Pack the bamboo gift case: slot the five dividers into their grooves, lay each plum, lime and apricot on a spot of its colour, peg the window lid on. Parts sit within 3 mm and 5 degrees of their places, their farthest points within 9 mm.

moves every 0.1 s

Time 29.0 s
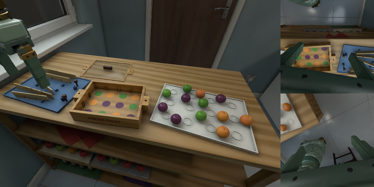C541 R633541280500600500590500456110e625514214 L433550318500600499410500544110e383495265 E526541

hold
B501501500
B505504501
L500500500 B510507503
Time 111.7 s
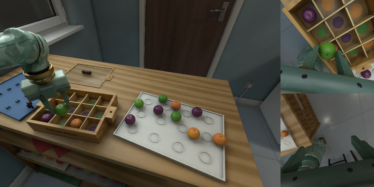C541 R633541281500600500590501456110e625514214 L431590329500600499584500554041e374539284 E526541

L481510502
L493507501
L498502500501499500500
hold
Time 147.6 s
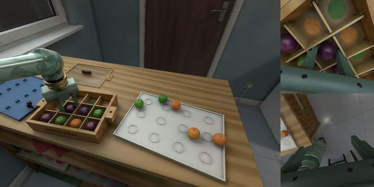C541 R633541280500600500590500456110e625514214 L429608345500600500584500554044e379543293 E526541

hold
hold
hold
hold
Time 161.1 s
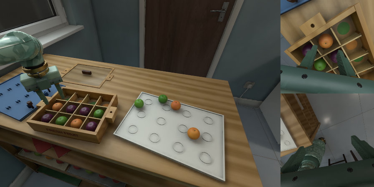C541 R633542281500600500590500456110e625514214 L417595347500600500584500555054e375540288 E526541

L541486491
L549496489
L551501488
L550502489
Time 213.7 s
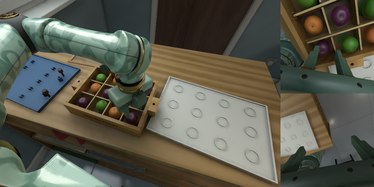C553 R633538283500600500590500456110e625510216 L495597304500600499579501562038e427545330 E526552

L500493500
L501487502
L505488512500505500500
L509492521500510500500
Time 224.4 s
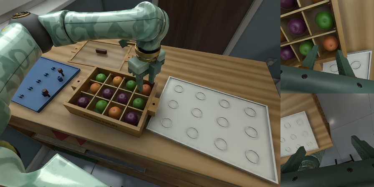C553 R633537282500600500590500456110e625510216 L506595329499600499576501565044e434545331 E526552

hold
L499504500
L499507500
L499508500500499500500
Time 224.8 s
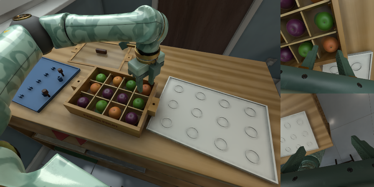C553 R633537282500600500590500456110e625510216 L506597329499600499576501565044e434546331 E526552

L500507500
L500506500
L500504499
L499502499
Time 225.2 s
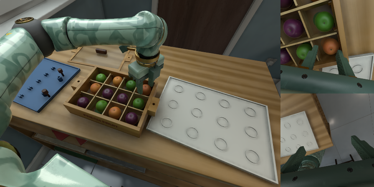C553 R633537282500600500590500456110e625510216 L506600329499600499575501566044e434548331 E526552

hold
hold
hold
L500499500500500499497
L500499500500500499496
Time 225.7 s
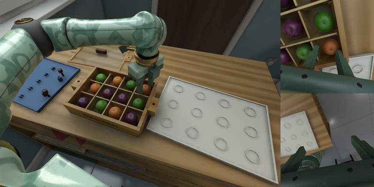C553 R633537282500600500590500456110e625510216 L506600329500600499575500566040e434548331 E526552

L500500499500500500500
L500500499500500500497
hold
L499500500500500500497
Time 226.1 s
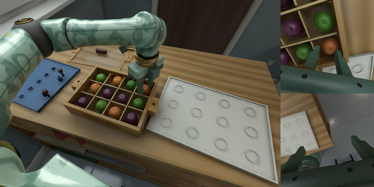C553 R633537282500600500590500456110e625510216 L506600329500600499575500566033e434549331 E526552

hold
L500500500500500500497
hold
L500499499500500500497
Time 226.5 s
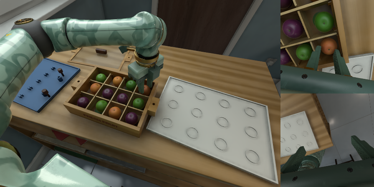C553 R633537282500600500590500456110e625510216 L506600329500600499575500566027e434549331 E526552

hold
L499499499500500500497
hold
L500500500500500500497
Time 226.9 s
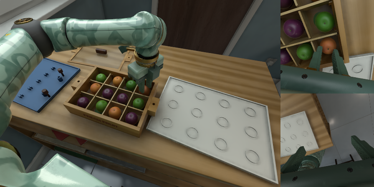C553 R633537282500600500590500456110e625510216 L506600329500600499575500566022e433548331 E526552

hold
hold
L500493500
L498487500500500500529
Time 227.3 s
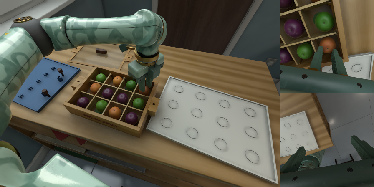C553 R633537282500600500590500456110e625510215 L506598329500600499575500566022e434548331 E526552

L489483503500504500500
L479485506500508500500
L471491509500511500500
L469499510500512500500
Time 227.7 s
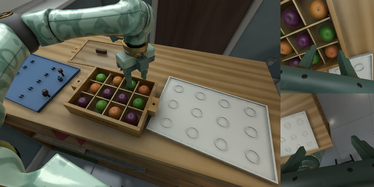C553 R633537282500600500590500456110e625510216 L497593332500600499583500556051e426545330 E526552

L476504508500509501500
L487506504
L495505501500501500500
hold
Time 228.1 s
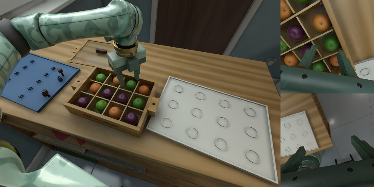C553 R633537282500600500590500456110e625510216 L491595334500600499586500551051e420547327 E526552

hold
hold
L500503499
L500507499500499500500
L499509500
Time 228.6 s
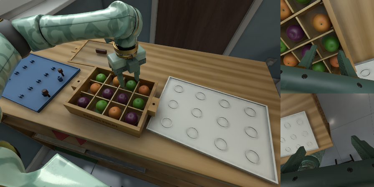C553 R633537282500600500590500456110e625510216 L491597334500600499586500551051e420548327 E526552

L499508500
L500506500e500508499
L500505499
hold
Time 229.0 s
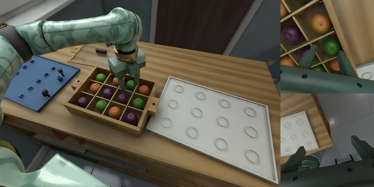C553 R633537282500600500590500456110e625510216 L491600334500600499586500551051e420550327 E526552

hold
hold
L500500500500499500497
L500500500500499500496
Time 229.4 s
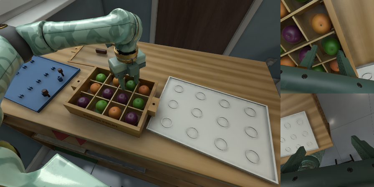C553 R633537282500600500590500456110e625510216 L491600334500600499585500552047e419550327 E526552

hold
L499499499500501500497
hold
L500500500500500500497
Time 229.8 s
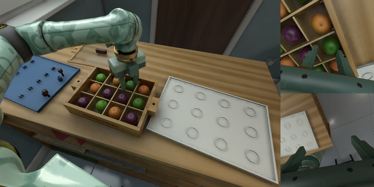C553 R633537282500600500590500456110e625510216 L491600334500600499586500551041e419550327 E526552

L500500500
L500500499500500500497
hold
L500499500500500500497
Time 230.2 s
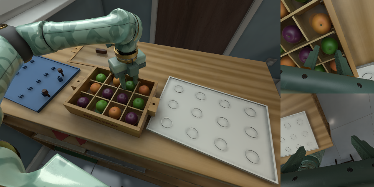C553 R633537282500600500590500456110e625510216 L491600334500600499586501551035e420550327 E526552

hold
L499499500500500500497
L499500499
L500500499500500500497
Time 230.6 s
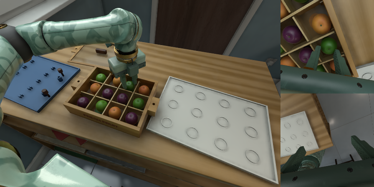C553 R633537282500600500590500456110e625510216 L491600334500600499586501552029e419550327 E526552

hold
L500500500500500500497
hold
hold
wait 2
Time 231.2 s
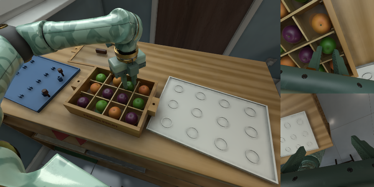C553 R633537282500600500590500456110e625510216 L491600334500600499586501551026e420550327 E526552

L499494499
L498488500
L491483503500501500500
L481482506500503500530
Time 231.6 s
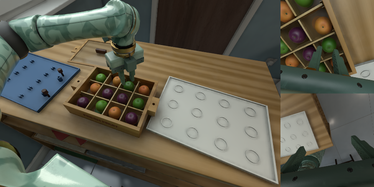C553 R633537282500600500590500456110e625510216 L489594335500600499586501550028e418548327 E526552

L472488509500505500500
L468497510500506500500
L475504508500505500500
L486507504
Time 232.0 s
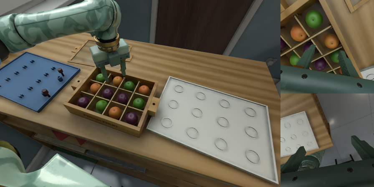C553 R633537282500600500590500456110e625510216 L478594339500600499590500544056e408546322 E526552

L495505502
L499501500
hold
hold
L500504500
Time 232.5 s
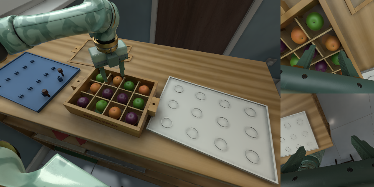C553 R633537282500600500590500456110e625510216 L477595339500600499590500544056e407547322 E526552

L500508500
L499508500
L499507499
L500506499
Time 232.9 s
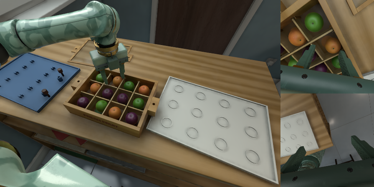C553 R633537282500600500590500456110e625510216 L477598339500600499590501544056e407549321 E526552

L500505500
hold
hold
hold
L500500499500500500497
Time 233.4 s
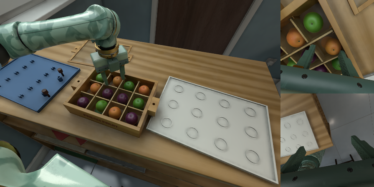C553 R633537282500600500590500456110e625510216 L477600339500600499590500544056e407549321 E526552

L500500499500500500496
hold
L499500500500500500497
hold
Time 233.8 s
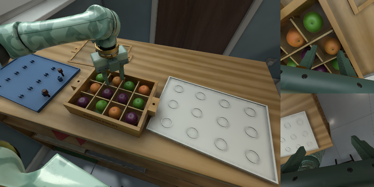C553 R633537282500600500590500456110e625510216 L477600339500600499590500544049e407550321 E526552

L500500500500500500497
L500500499
L500499499500500500497
hold
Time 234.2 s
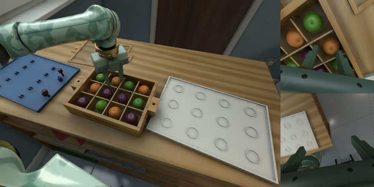C553 R633537282500600500590500456110e625510216 L477600339500600499590500544043e407550321 E526552

L499499500500500500497
hold
L500500500500500500497
hold
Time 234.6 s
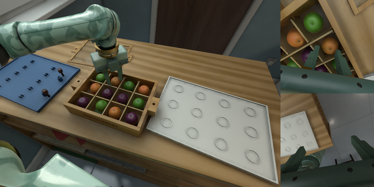C553 R633537282500600500590500456110e625510216 L477600339500600499590501544037e407549321 E526552

L500500499500500500497
hold
L500499499500500500497
hold
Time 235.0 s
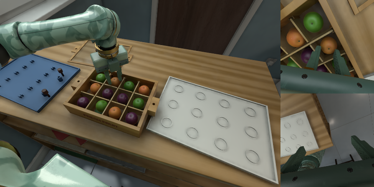C553 R633537282500600500590500456110e625510216 L477600339500600499590501544031e407549321 E526552

L500499500500500500497
hold
L499500500500500500497
hold
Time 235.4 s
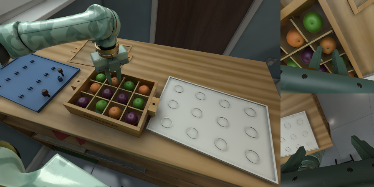C553 R633537282500600500590500456110e625510216 L477600339500600499590501544025e407549321 E526552

hold
L500500499
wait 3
L500494499
L499488498
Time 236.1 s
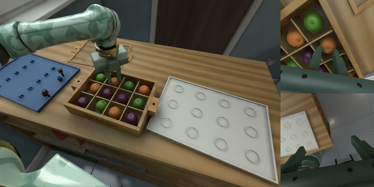C553 R633537282500600500590500456110e625510215 L477599339500600499590501544025e407549321 E526552

L495483492
L492483484500500500508
L488489475
L486498471
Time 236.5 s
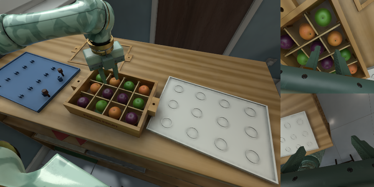C553 R633537282500600500590500456110e625510216 L474593333500600499590500544033e403545319 E526552

L489504478
L494506488
L498505495
hold
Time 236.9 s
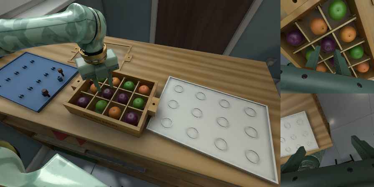C553 R633537282500600500590500456110e625510216 L470595326500600499590501544033e399545317 E526552

hold
hold
L500503499
L500507499
L500509499
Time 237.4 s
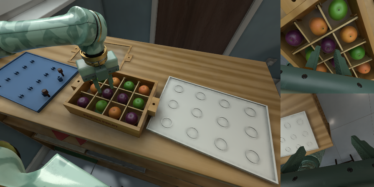C553 R633537282500600500590500456110e625510216 L470596326500600499590501544033e399546317 E526552

L500508500
L500506500
L500505500
hold
